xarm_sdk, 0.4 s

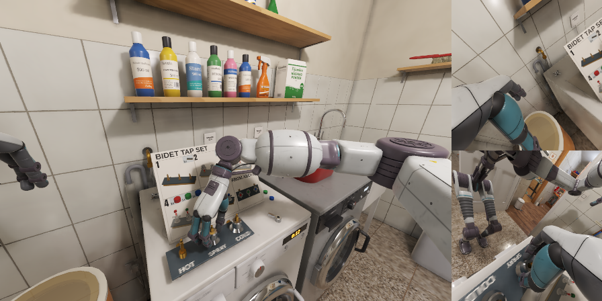R 590 -151 62, 0 1 -100, -49 87 1, 34, tips 21 31 153, 30 84 154, 6 85 154. L 642 222 263, 0 0 -100, -100 0 0, 119, tips 22 14 152, 30 -130 154, 6 -130 154. Base. Head -25 18. Camera 259 -40 437, 86 -40 -32, -42 -91 0
right.set_servo_cartesian([590.1, -150.8, 62.1, 179.6, 0.5, -150.5])
right.set_gripper_position(240)
right.move_thumb(21.5, 30.5, 153.2)
right.move_index(30.2, 84.1, 154.4)
right.move_middle(6.0, 84.9, 154.2)
left.set_servo_cartesian([642.4, 222.2, 263.0, -180.0, 0.1, -90.0])
left.set_gripper_position(850)
left.move_thumb(21.5, 13.6, 151.9)
left.move_index(29.9, -129.6, 153.6)
left.move_middle(5.8, -130.1, 154.5)
base.move(0.0, 0.0, 0.0)
head.move(-25.0, 18.4)

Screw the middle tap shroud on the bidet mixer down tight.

right.set_servo_cartesian([591.3, -152.6, 62.1, 179.8, 0.2, -99.4])
right.set_gripper_position(233)
right.move_thumb(21.5, 31.5, 153.2)
right.move_index(30.2, 83.4, 154.4)
left.set_servo_cartesian([642.4, 222.8, 262.1, -180.0, 0.0, -90.0])
base.move(0.0, 0.1, 0.0)
